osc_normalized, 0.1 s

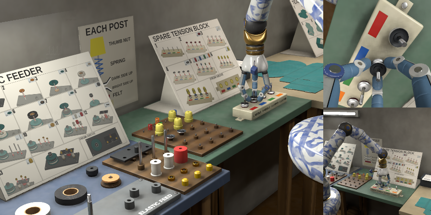R 432 -316 53, -1 0 -100, 97 -25 -1, 25, tips 0 -20 147, 19 10 147, -18 11 147. Base. Camera -34 1266 582, 44 -84 -32, -89 -45 -4

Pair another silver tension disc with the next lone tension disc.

[-0.003, -0.002, 0.050, 0.000, 0.000, 0.000, 0.60, 0.000, 0.000, 0.000, 0.000, 0.000, 0.000, -0.011, 0.003, 0.001, 0.000, 0.000, 0.000]
